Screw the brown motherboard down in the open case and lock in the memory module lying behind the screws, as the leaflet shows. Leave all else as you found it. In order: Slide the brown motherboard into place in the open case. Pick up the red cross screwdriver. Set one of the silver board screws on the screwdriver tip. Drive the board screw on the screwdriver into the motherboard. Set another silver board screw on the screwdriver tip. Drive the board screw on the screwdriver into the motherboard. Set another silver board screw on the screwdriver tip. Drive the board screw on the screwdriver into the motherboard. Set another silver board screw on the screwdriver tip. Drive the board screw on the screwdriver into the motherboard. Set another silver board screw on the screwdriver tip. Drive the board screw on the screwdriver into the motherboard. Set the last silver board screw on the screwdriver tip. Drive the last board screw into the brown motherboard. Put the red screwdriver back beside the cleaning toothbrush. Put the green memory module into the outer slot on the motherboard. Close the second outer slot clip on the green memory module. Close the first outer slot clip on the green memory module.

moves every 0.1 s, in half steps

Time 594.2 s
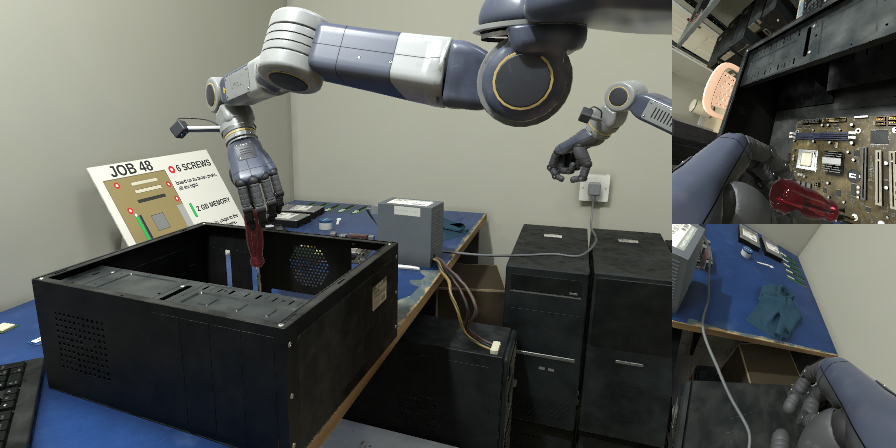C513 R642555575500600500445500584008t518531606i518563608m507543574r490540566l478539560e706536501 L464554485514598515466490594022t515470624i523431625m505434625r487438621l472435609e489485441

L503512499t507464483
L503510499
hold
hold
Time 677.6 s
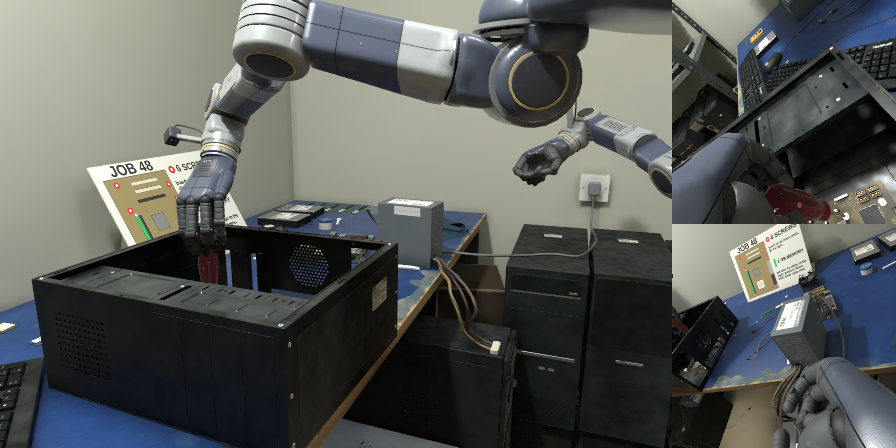C513 R617549560470549418414522545007t517531606i518563608m506544574r490540566l479539559e676540519 L449557456508600500536497593023t515471624i520434625m505433625r487438621l472435609e486482415

L504502500500588500500
L504502502500588500500e506498440
L502502501500588500500
L503502499500588500500
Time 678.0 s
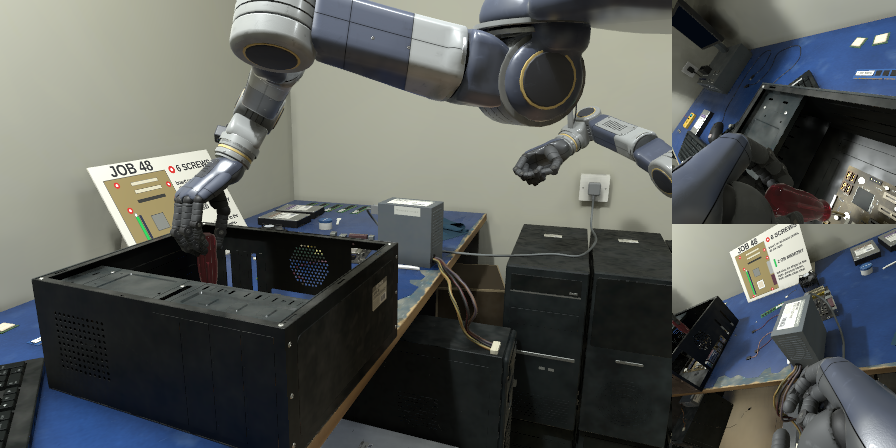C513 R617549560470549418414522545007t517531606i518563608m506544574r490540566l479539559e676540519 L449557456506600495586497551023t515471624i520434625m505433625r487438621l472435609e488480402

L504502500500588500500
L505502498502588501500e526488432
L505502498502588501500
L505502498500588500500e532498431
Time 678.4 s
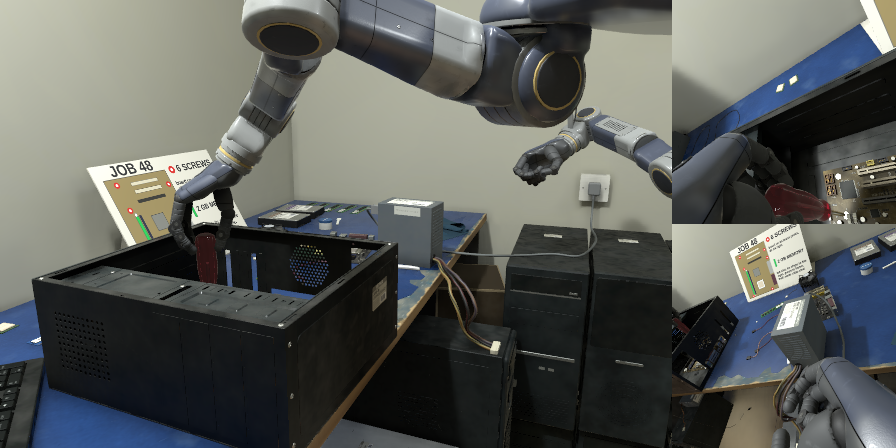C513 R617549560470549418414522545007t517531606i518563608m506544574r490540566l479539559e676540519 L450557456502600492599497487023t515471624i520434625m505433625r487438621l472435609e493478386

L504502497500588500500
L503502495500582500500e529504448
L503502495500574500500
L502502496500568500500e516514470
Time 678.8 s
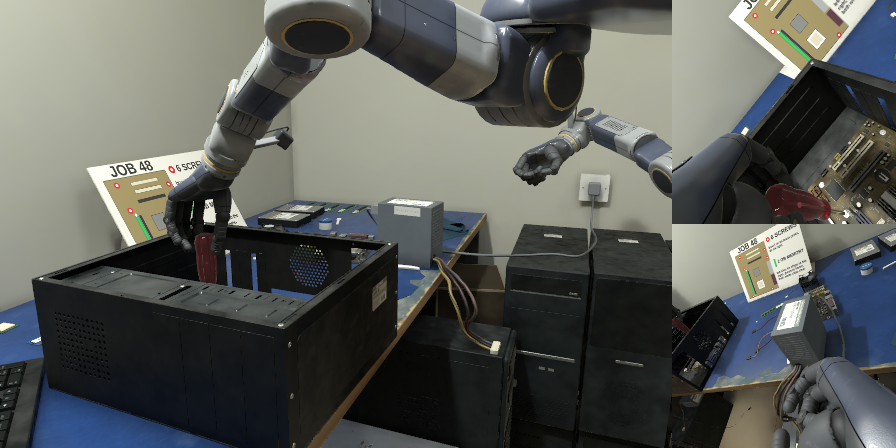C513 R617549560470549418414522545007t517531606i518563608m506544574r490540566l479539559e676540519 L450557456497600492575497434023t515471624i520434624m505433625r487438621l472435609e500478375

L501502498502566501500e511526474
L500502496502564501500
L501502494500566500500
L500502496501570498500
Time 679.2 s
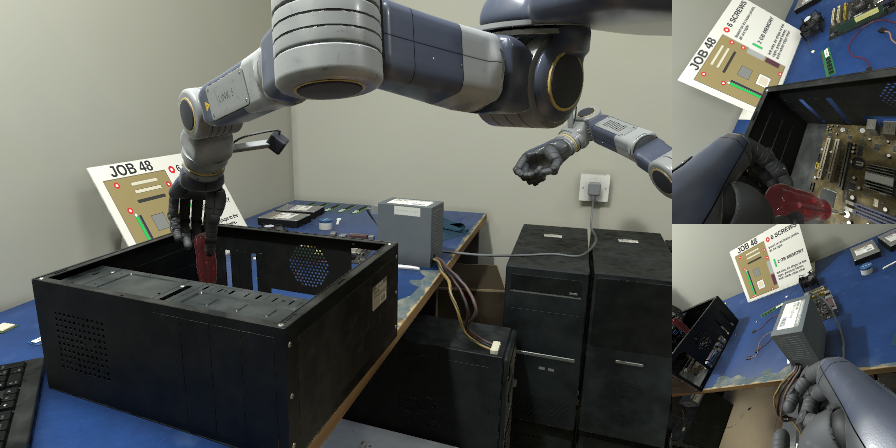C513 R617549560470549418414522545007t517531606i518563608m506544574r490540566l479539559e676540519 L450557456494600494540497408023t515471624i520434624m505433625r487438621l472435609e501488369

L502502496501574498500e486570509
L502502496500582500500
L502502496500586500500e470542545
L501502498500588500500
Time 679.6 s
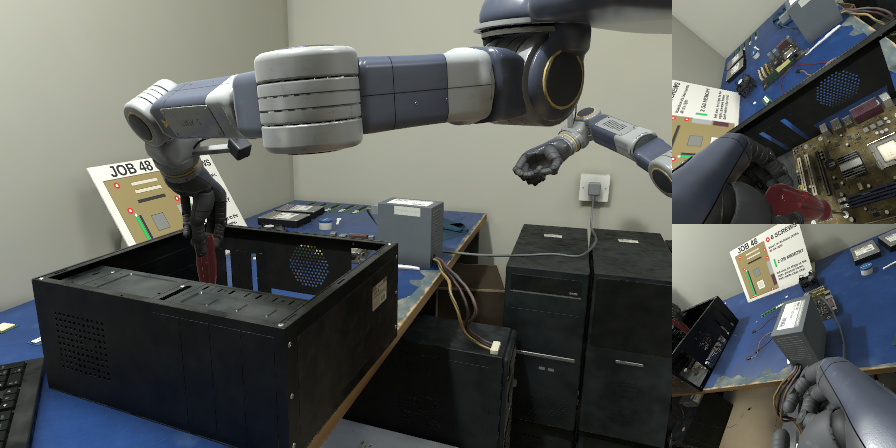C513 R617549560470549418414522545007t517531606i518563608m506544574r490540566l479539559e676540519 L450558455492600499473497404023t515471624i520434624m505433625r487438621l472435609e497501374

L501502498500588500500e460512572
L502502496498588499500
L501502498497588501500e463490589
L501502498499588502500
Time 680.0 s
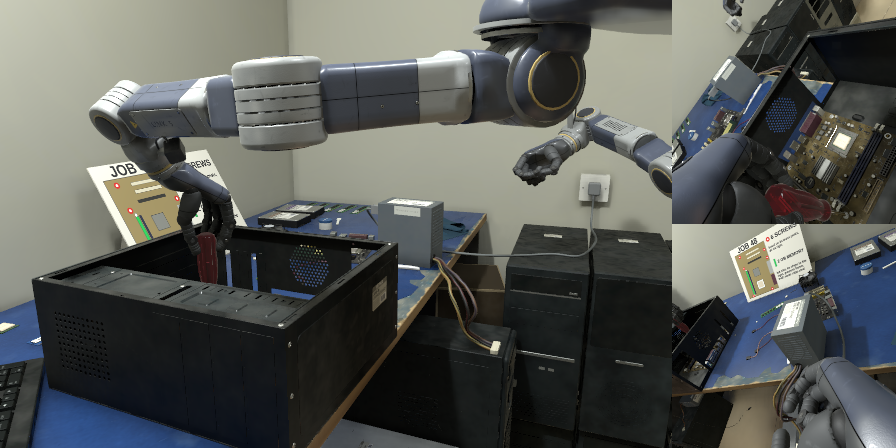C513 R617549560470549418414522545007t517531606i518563608m506544574r490540566l479539559e676540519 L450558455493600505419497442023t515471624i520434624m505433625r487438621l472435609e489502391

L499502497499588502500
L499502497497588501500
L501502498498574499500e488488584
L500502500498540499500
